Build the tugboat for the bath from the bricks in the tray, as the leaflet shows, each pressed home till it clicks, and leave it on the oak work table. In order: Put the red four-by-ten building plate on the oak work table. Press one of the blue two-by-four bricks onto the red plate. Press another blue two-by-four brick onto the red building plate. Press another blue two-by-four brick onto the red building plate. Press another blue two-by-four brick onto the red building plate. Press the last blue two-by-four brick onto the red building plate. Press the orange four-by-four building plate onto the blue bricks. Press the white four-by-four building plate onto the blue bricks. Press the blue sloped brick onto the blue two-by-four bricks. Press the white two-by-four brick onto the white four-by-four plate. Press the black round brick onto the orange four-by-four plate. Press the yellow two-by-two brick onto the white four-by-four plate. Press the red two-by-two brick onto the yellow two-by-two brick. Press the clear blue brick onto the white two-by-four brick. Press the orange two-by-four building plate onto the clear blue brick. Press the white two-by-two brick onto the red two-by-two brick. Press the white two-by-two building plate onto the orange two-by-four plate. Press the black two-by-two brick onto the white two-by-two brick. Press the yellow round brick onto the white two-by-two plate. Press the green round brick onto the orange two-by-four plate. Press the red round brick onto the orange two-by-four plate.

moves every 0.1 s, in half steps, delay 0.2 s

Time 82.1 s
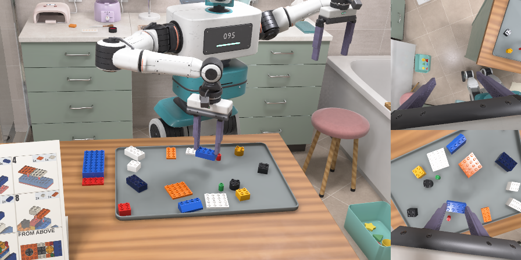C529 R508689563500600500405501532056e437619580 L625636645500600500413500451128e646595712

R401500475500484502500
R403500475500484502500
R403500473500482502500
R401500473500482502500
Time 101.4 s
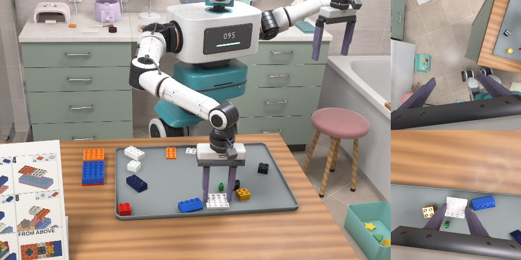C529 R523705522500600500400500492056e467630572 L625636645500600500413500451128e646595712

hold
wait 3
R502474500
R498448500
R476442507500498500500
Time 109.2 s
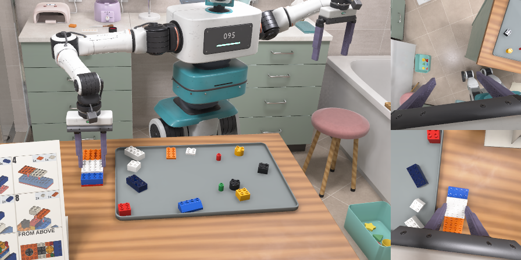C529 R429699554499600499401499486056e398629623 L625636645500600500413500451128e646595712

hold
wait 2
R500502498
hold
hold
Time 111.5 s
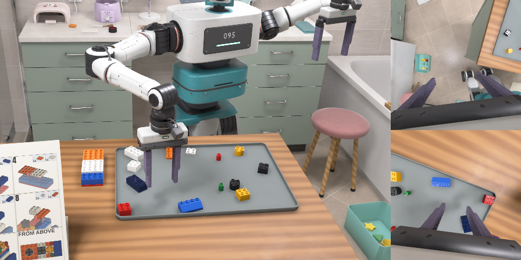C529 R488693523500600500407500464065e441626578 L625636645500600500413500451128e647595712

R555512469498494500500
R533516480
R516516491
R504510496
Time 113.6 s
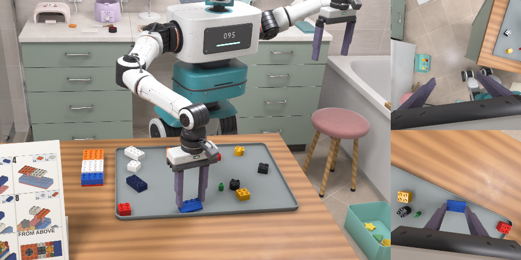C529 R504701514500600500409500458056e457629573 L625636645500600500413500451128e647595712

R500500500500500500490
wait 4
R500472500
R498446502500496500500
R488446505500478500500
R476462509500458500500
R465476512500448500500
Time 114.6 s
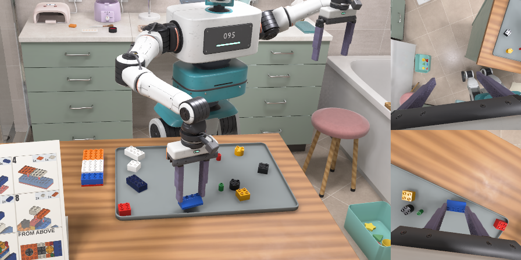C529 R503693515500600500413500452056e456626573 L625636645500600500413500451128e647595712

R457486516500446500500
R453494518502448500500
R453498518502448500500
R453500518500448500500e453496518
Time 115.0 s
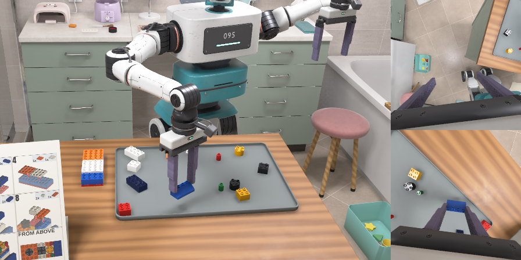C529 R494689518500600500439500421056e446625576 L624636645500600500413500451128e647595712

R453500518500448500500e457492518
R453500516500448500500
R451500517500448502500
R451498519500448502500
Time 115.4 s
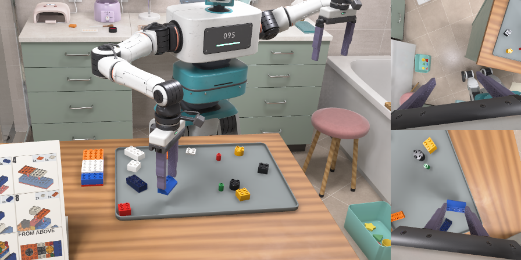C529 R483689522501600499475500403056e435624581 L625636645500600500413500451128e646596712

R453498518500448500500
R453500516502448500500
R453500516502446502500
R453500518500446500500
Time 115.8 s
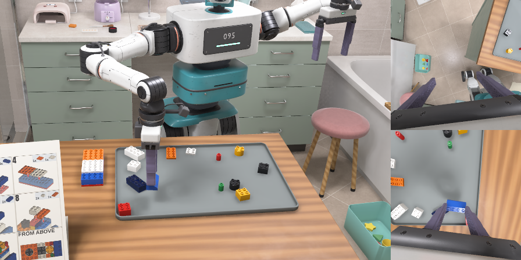C529 R472689526500600500516500401056e427625586 L624636645500600500413500451128e646595712

R453500518500448500500
R453500518502448500500
R453500516502448502500
R451500517500448502500
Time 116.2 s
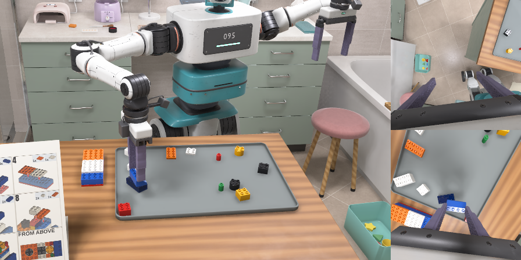C529 R463689529501600500550499413056e419626592 L624636645500600500413500451128e646595712

R451498519500448500500
R453498518500448500500
R453500516500446500500
R453500516500446500500
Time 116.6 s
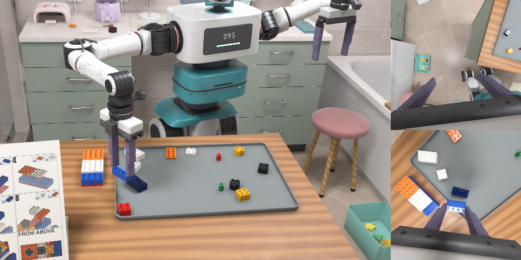C529 R452688533500600500580500440056e412627598 L624636645500600500413500451128e646595712

R453500518500448500500
R451500519500448502500
R451500517500448502500
R453504516500448500500
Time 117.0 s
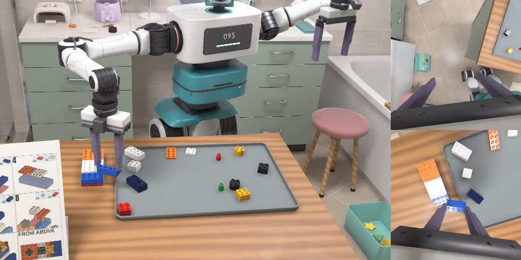C529 R442688537500600500597499477056e407628605 L624636645500600500413500451128e646595712

R457510516500452500500
R471514512500472500500
R486516507
R496510502
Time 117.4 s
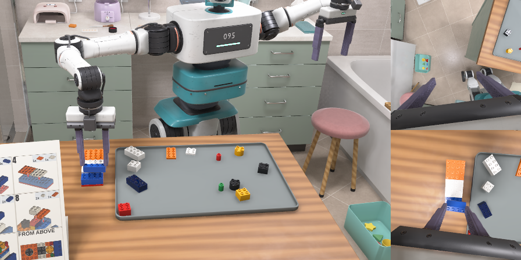C529 R431690541501600500599500514056e403628611 L624636645500600500413500451128e646595712

R498504500
hold
R500500500500498500500
hold
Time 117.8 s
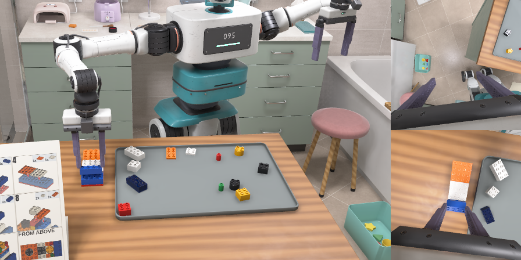C529 R430692541500600500599500514056e403628612 L625636645500600500413500451128e646595712

hold
hold
R502504498
R504510498500498500500
R504510500
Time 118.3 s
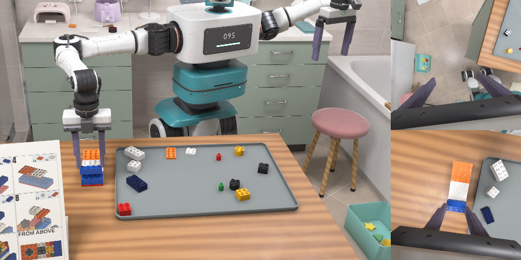C529 R431692541500600500599500515056e403628611 L625636645500600500413500451128e646595712

R502508500
R500508500
R500508500
R500506500
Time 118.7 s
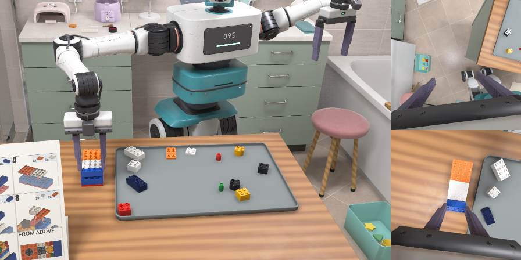C529 R431694541500600500599500516056e403628611 L625636645500600500413500451128e646595712

R500508500
R498518502
R498530504
R498542506
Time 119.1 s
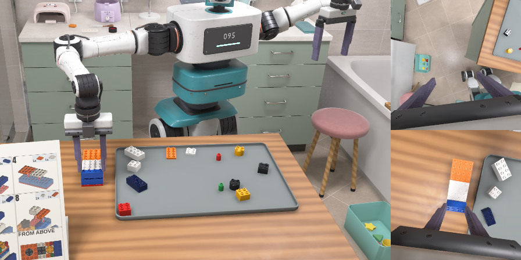C529 R431695541500600499599500516056e403628611 L625636645500600500413500451128e646595712

R496550508
R497552510
R496548508
R498530504
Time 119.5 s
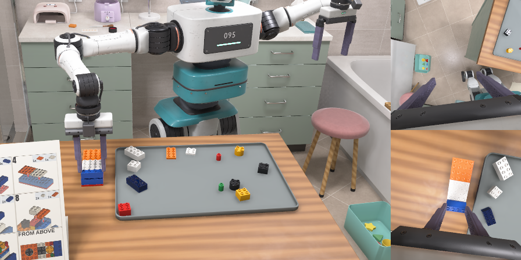C529 R431695541500600496599500516056e403628612 L625636646500600499413499451128e647595712

R498512502
R498508502
hold
hold
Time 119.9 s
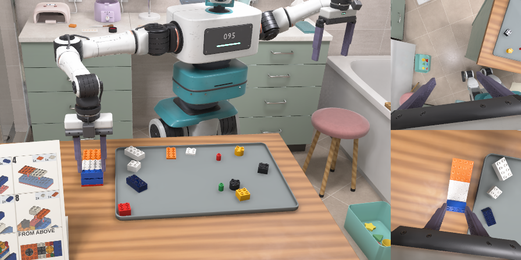C529 R431695541500600499599500516056e403628611 L625636645500600500413500451128e646596712

hold
R500500500
R500494500
R500494500498502498500
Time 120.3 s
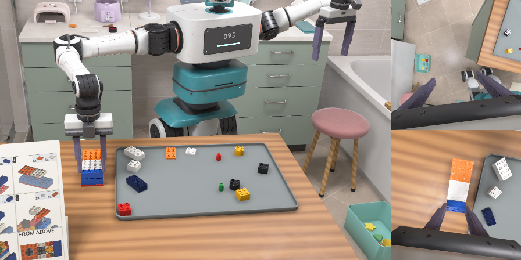C529 R431695541500600500599500516056e403628611 L625636645500600500413500451128e646595712

R500496502494502498500
R500500502
R498504500
R498508500
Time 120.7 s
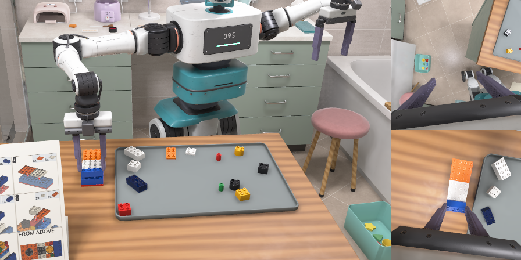C529 R431694541501600497599499515056e402628613 L624636645500600500413500451128e646595712

R500510500
R500518500
R500528502
R500538504
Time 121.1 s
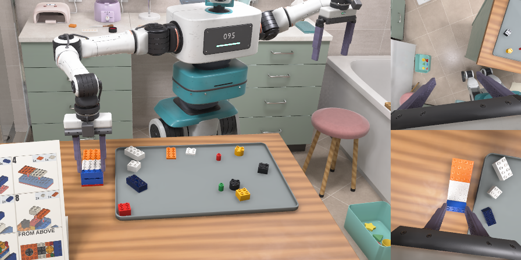C529 R431695541501600497599500515056e402628613 L625636645500600500413500451128e646595712

R498544506
R498544506504500500500
R498542506
R500524504
